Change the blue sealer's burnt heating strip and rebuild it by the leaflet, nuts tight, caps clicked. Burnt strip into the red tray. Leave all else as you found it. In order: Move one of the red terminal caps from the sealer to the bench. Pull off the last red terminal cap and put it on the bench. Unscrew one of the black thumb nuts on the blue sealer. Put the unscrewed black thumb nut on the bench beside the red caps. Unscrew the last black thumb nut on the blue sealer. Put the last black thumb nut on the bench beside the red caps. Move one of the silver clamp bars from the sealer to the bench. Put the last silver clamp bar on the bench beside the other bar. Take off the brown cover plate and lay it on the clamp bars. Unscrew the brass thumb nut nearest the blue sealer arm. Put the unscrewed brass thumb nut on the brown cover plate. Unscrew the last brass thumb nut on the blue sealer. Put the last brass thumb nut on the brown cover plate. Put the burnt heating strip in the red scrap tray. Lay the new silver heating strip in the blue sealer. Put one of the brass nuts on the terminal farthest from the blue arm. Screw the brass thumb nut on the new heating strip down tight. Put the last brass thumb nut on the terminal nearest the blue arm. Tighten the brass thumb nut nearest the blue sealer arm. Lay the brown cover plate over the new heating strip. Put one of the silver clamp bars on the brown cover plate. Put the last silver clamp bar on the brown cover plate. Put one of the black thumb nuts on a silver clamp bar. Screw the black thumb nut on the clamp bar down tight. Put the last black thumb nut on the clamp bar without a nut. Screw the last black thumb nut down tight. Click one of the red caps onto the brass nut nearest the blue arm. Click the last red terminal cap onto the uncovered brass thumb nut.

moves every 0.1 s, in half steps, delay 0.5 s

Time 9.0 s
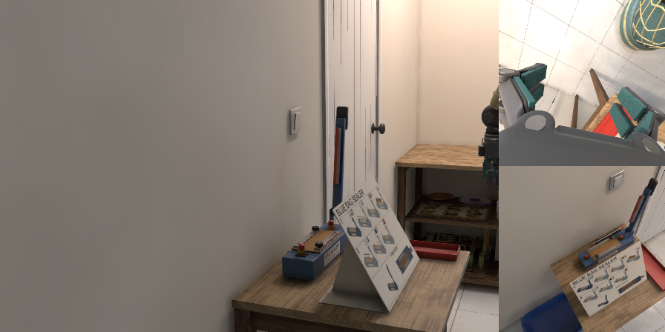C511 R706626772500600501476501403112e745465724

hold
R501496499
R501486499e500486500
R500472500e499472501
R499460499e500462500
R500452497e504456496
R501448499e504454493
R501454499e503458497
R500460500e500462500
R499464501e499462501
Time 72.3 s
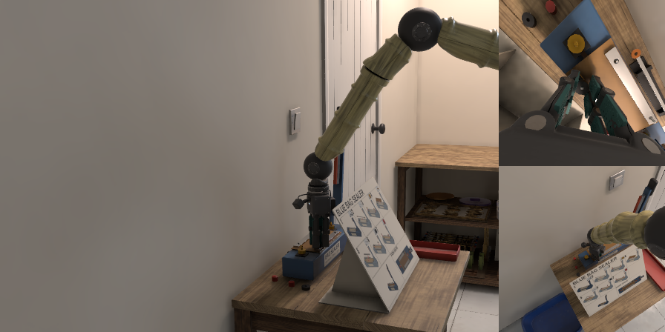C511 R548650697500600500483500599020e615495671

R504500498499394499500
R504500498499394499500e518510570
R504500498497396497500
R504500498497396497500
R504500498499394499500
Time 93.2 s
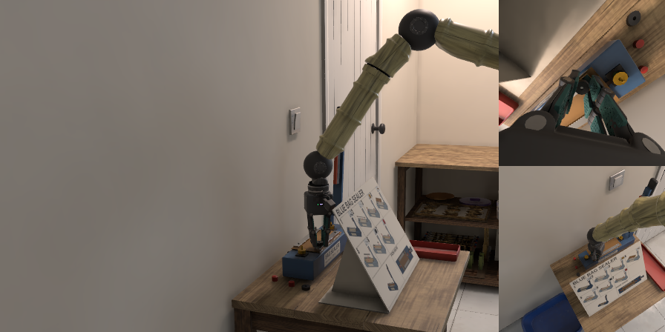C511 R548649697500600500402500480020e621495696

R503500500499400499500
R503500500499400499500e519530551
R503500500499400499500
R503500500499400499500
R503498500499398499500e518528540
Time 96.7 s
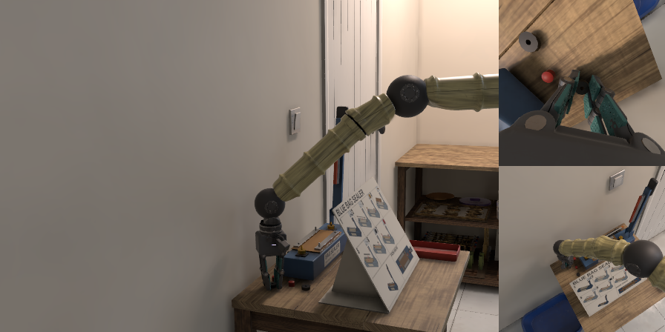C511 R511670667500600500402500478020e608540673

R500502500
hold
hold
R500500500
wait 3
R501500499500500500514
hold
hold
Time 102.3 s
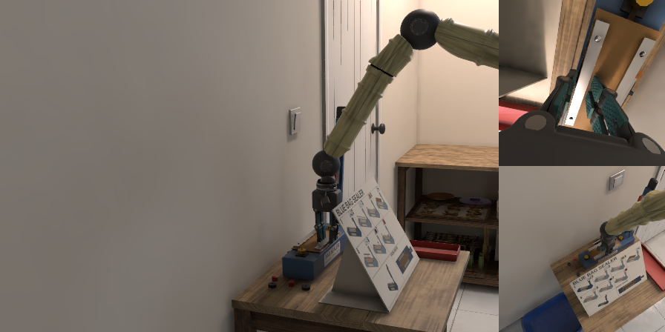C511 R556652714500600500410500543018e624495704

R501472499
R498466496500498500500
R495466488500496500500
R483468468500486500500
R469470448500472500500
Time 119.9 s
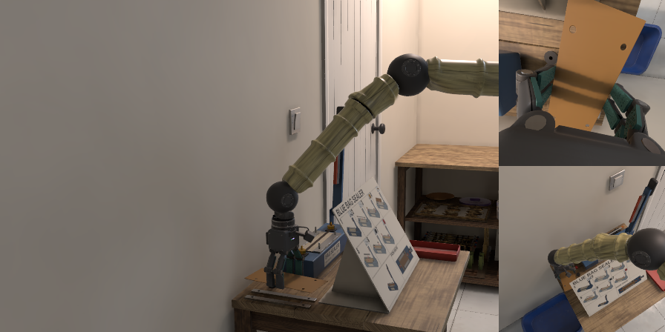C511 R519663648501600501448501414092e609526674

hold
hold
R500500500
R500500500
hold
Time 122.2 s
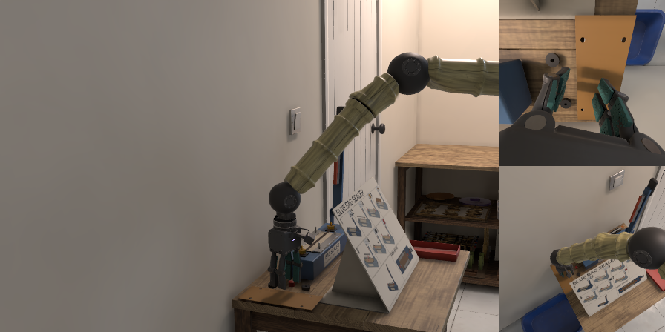C511 R522660655498600502430500429043e610522676

R543476602504568498500
R543482605505568497500
R540484605505568497500
R540486605504568498500
R540488605503568497500e512494535
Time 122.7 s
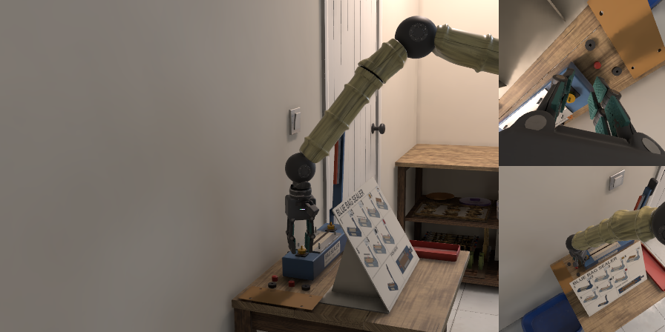C511 R534645679499600505400499491036e617499684

R542492607504568496500e512500538
R542496607504568496500
R543506599503568497500
R542514594503566497500
R539522580503556497500
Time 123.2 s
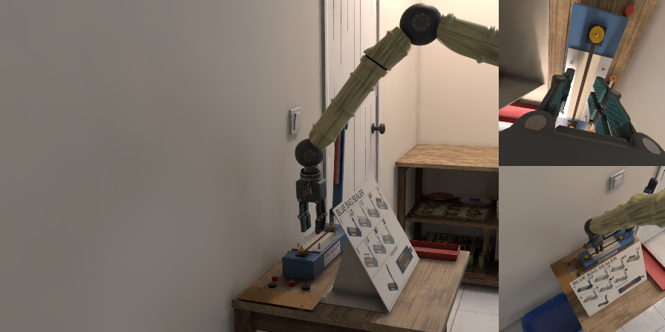C511 R546640708504600507416500554036e621491690

R529522561503544497500
R521518540503530497500e501522523
R513512522501516499500e503514518
R508504509500508500500e500506506
hold
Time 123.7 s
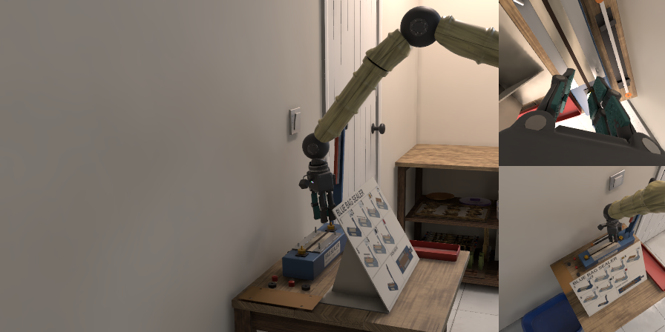C511 R557641737512599504467500595036e624494701

R500498497
hold
hold
hold
R501510499
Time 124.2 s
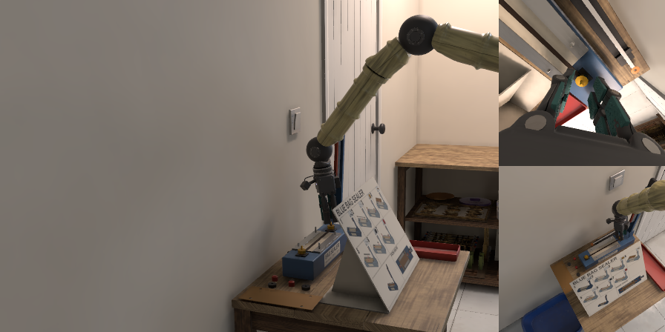C511 R562646748514599501493500600036e624499706

R501520499
R501524499
R501522499
R501512499
hold
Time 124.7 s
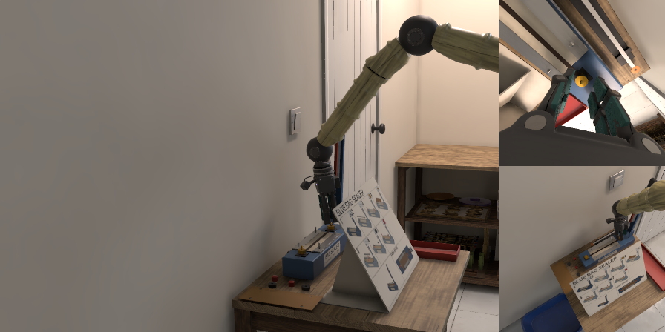C511 R562646748514599501493500600036e624499706

hold
R501498499500498500481
hold
hold
hold
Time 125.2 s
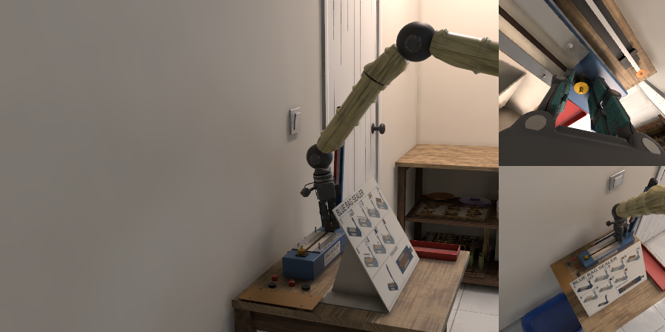C511 R562651747514599501493500600036e622503706

hold
R500498500500502500495
hold
hold
R501498499501454501500
R503498497501408501500e514482518
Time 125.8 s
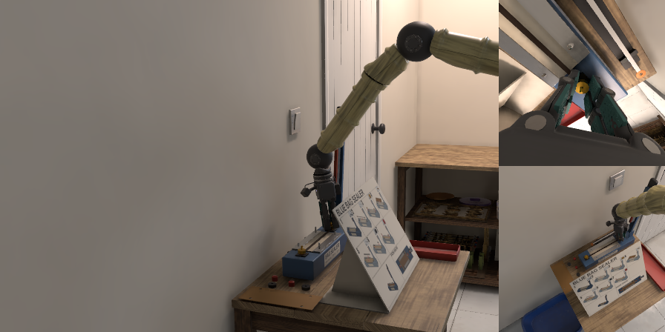C511 R562651747514599501492500600021e622503706

R503498497500392500500
R501498499496392499500
R501498499497392497500
R504498498499392499500e530484548
R504498498499392499500
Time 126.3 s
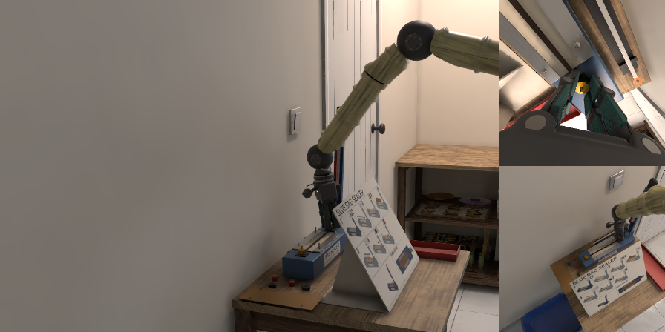C511 R562651747513599505468499595021e623503706

R503498500499392499500
R503498500499394499500e545500572
R503498500499402499511
R503498500499444499500
R501498499499492499500
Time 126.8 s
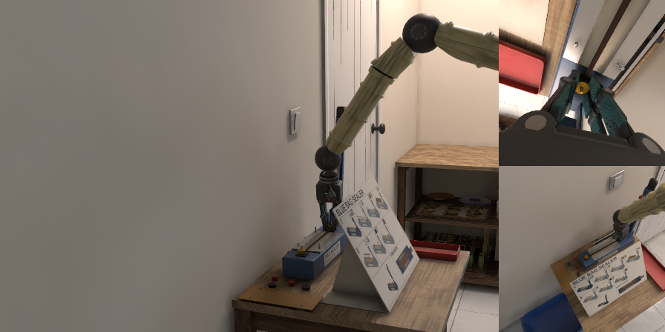C511 R563651747503599514402500520020e629498715

R500498497500546500500
R500498497500586500500
R500498497500600500500e460506443
R498496496501604499500
R500496497501602499500e467516452
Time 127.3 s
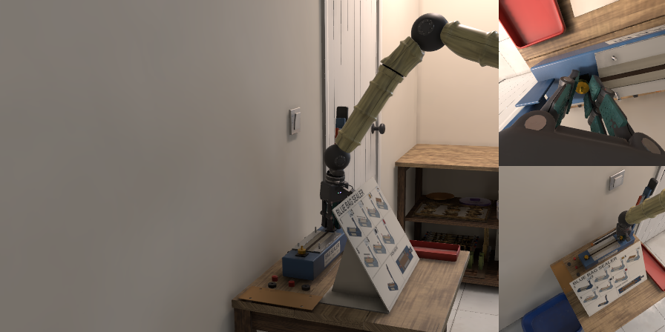C511 R563651747492599512416500446020e638497730

R499498499501602501500
R497500503501602501500e475520467
R497502503500602500500
R500502503499602499500
R500496500500596500485e486516482
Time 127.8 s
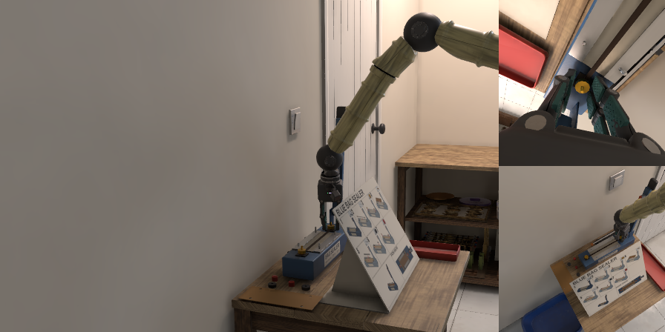C511 R563651747504599513403500526031e630497717

R501496499501568499500
R501496496500528500500
R501498499501468501500
R501498499500416500500e512486516
R503498497500394500500
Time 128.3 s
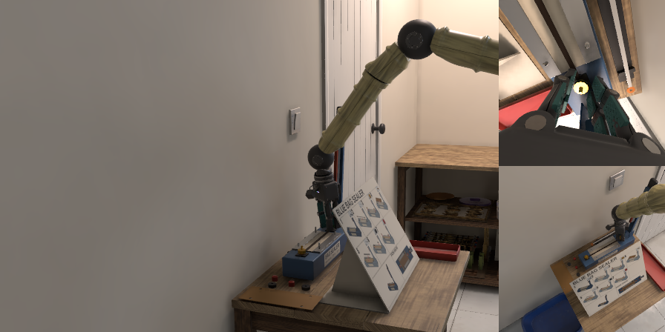C511 R562651748513599504468500595031e624502708

R503498497499390501500
R503498497497392500500e527482542
R501498499499392499500
R503498500499394499500e536488556
R503498500499394499500
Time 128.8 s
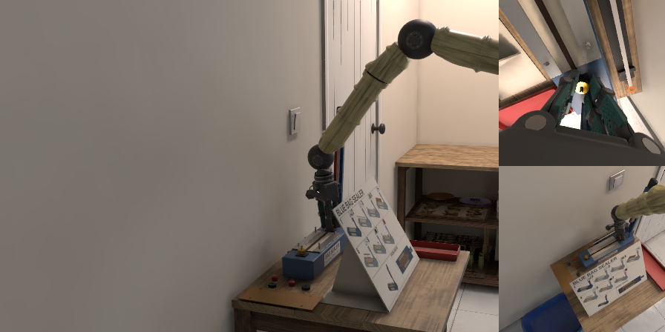C511 R562651747512599508450500586021e624502707

R503498500499392499500
R503498500499402499511e547506574
R503498500499442499500
R501498499500492500500
R501500496500546500500
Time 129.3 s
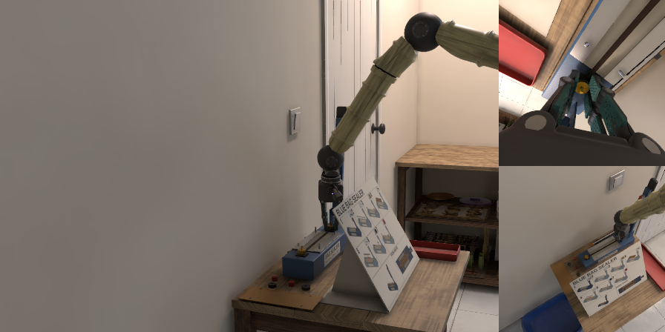C511 R563651747499599514400499500020e630497717

R500498494501584499500e461500444
R500494494501600499500
R500496494500604500500
R500496494500602500500e468520458
R500498497501600499500
